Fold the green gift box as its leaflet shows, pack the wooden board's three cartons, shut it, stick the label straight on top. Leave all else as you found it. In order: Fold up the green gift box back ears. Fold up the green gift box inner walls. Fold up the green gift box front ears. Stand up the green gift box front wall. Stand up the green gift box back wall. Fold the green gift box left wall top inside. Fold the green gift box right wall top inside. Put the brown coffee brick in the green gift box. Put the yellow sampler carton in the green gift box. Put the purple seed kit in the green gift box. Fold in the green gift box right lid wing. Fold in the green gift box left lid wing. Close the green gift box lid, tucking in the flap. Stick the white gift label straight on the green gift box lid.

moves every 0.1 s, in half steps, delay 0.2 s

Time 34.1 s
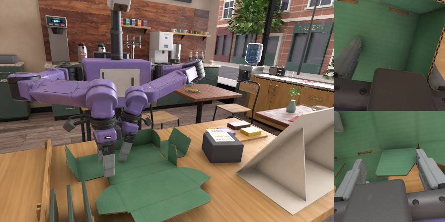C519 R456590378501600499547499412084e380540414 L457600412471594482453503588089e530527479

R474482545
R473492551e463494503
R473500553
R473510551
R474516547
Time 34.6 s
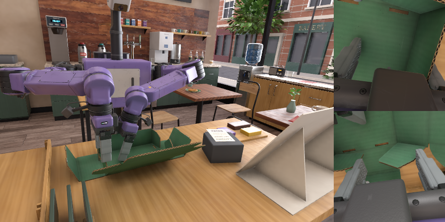C519 R452584387501600497547497412083e372536415 L457600412471594482453503588089e530528479

R476524541
R479526534
R488524517
R493522505506500503480
hold
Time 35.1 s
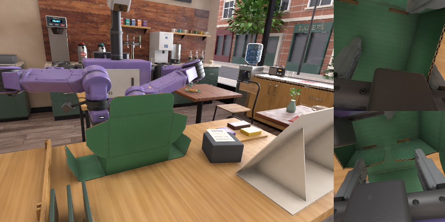C519 R446584397501600498547497412081e364536416 L457600412471594482453503588090e530528479

R498522498
hold
hold
hold
L502478498e505496505
L502434502e507476511
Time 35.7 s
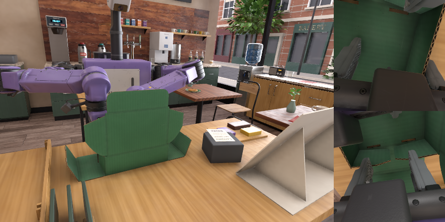C519 R445585398500600499547499412061e364536416 L457600412471594482453503588089e530528479

L506386503e511454522
L517372510e514444528
L548404521504496503500e535454543
L578446533506488503478e557472558
L602478540510468503500e565480569
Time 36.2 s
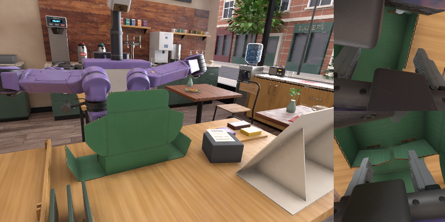C519 R445585398501600499547499412061e364536416 L458582414470594483453501588089e532522482

L607488545516450502472e561476575
L607490545520438505500e554478576
L607490545522434505478e548478577
L609492543522432505500e544482579
L609494543522432503478e538484578
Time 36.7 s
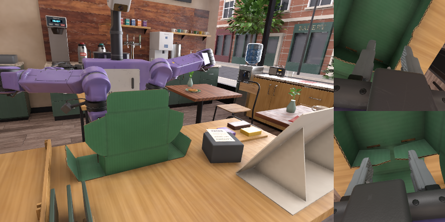C519 R445585398501600499547499412061e364536416 L480576423473595483428492569030e544515497

L609498543522432503500e534490577
L609502545522432505500
L609508545522432505500
L607518543522432505500
L600538538522432503500e521514553
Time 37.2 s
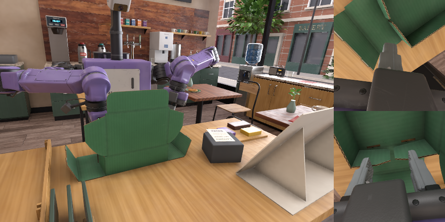C519 R445585398501600499547499412061e364536416 L504574434477596485404481522000e553513514

L585560530522432503500
L551584513522432503500
L513600496520436505500
L478602481514456502500e491510448
L461592475e488516440
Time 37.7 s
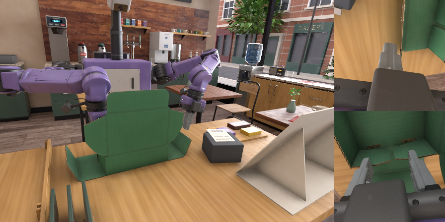C519 R445585398500600499547499412061e364536416 L522586441481598489408478468000e557515525

L466560479
hold
hold
hold
hold
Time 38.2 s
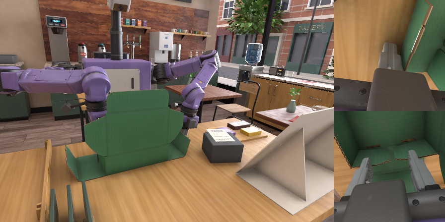C519 R445585398500600499547499412061e364536416 L516600437482598491413480455000e555517515

hold
hold
L501502494
L501504492
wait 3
L487502492500498500500
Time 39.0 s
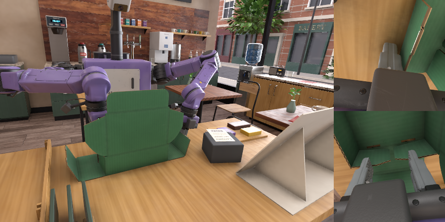C519 R445585398500600499547499412061e364536416 L516600437482598491413480455000e555517514

L476500487
L474492484500498502500
L482482487497500504500
L485470490494500511500
L482462487492500517500
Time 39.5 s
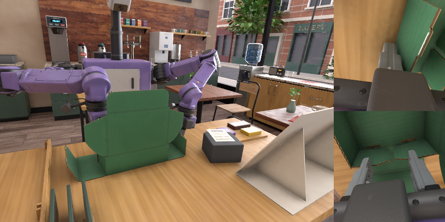C519 R445585398500600499547499412061e364536416 L513600435482598491414479454000e554516512

L472456482486500526500
L463452477481500536500
L449454471478500543500e526540534
L444460468477500547500
L452474469481500540500
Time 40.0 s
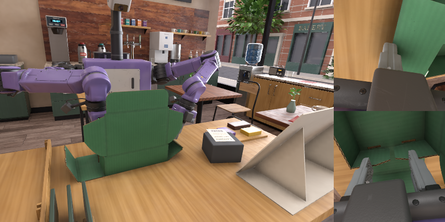C519 R446585398500600500547500412061e364536416 L508590433465592482419461457000e556517517

L464486471484500530512
L473492474489500519500
L477490477494500511533
L484492486
L491496493
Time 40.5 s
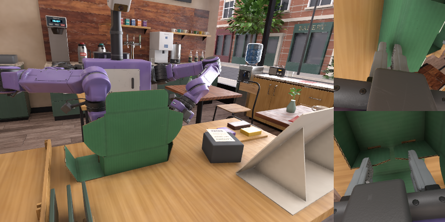C519 R446585398500600500546500411061e364536416 L499584427444578471431437464026e559525520

L497500496500500502500
L497502496
L486508486502500498500
L475514476503500492500
L468520469506500489500
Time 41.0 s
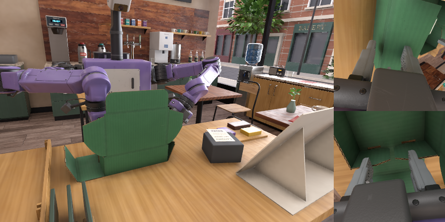C519 R446585398500600500546500411061e364536416 L497583426443577471432436464044e559525519

L470524470506500485506
L477526475503498474500
L487526478499498464508e461456456
L494524481494496455500e455444462
L500522484492496453497e448438465
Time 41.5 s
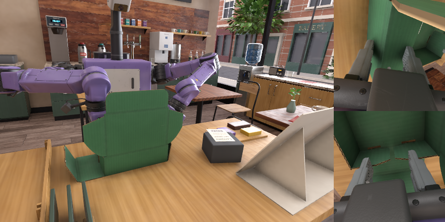C519 R446585398500600500547499411061e364536416 L492587421453584473425446462056e554520509

L504520486492494453500e438432463
L506518487494492453496e432432465
L510518487492490453500e424436464
L514520488492488453493e416442462
L518522488490488456500
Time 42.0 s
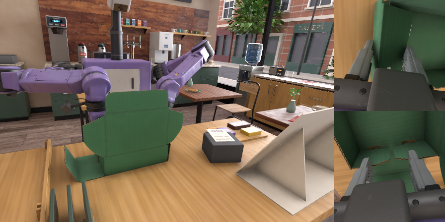C519 R446585397500600500546499411061e364536416 L492591418487594467412474461050e542506501

L520518489485488460490
L521514491480492465500
L523510495478494471486
L523510495481496479500
L519510496483498488490
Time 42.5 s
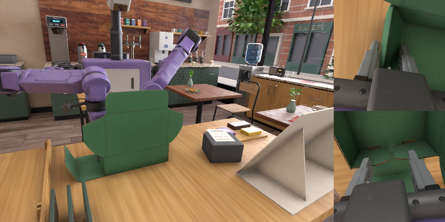C519 R445585397501600500547499411061e364536416 L495595416519588457411497455026e523495494

L516510498491498493490
L510512497
L508516497
L508524499502498498496
L508530499
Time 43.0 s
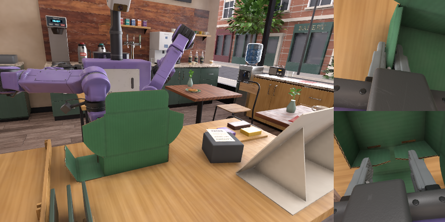C519 R445585397501600500547499411061e364536416 L497595416526582449411499454015e517491493

L508538499e503520480
L506538499
L506538499
L506536497
hold
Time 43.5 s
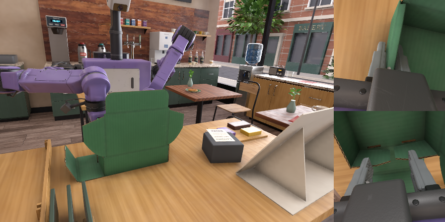C519 R445585397501600499547499411061e364536416 L497598416526583450411499454015e517493492

hold
L507526495495500495500
hold
hold
R492482499e490498503 L507520495
R480452499502506500500 L507516495494500497490
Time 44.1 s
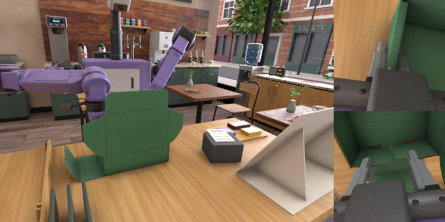C519 R445585398500600500547500411060e364536416 L497599417525584451412500453014e517493491

R457440490504536499500
R434450483508568497475
R419472473515592496500e430478527
R414484464517600496462e425494530
R417500457517602496500
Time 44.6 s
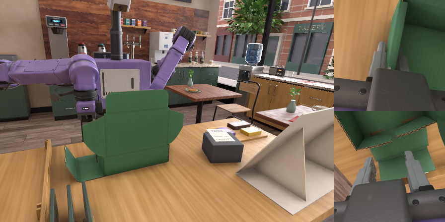C519 R436576396502600503522502403037e358531419 L497599417525584451411499454013e517493492

R422516453515602496488
R435544457515602496500
R452566463515602496500
R477586475515602496500e470532514
R498592488514596498500
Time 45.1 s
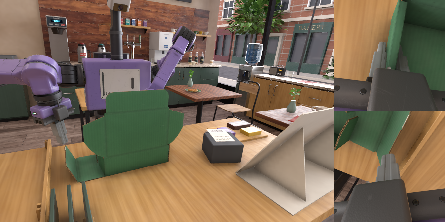C519 R419579388512599509447514417000e343531425 L497599417525584451411499454013e517493492

R522594503510566497500
R539586513504532499500
R535560513
R521528507
R506508501500500500500
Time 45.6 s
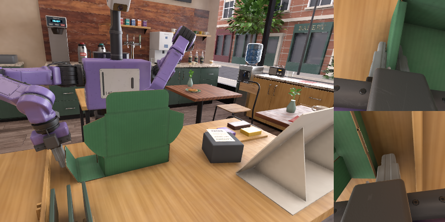C519 R421598387519598509412521457000e339537427 L497599417525584451411499454013e517493492

hold
hold
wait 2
R503502496
hold
hold
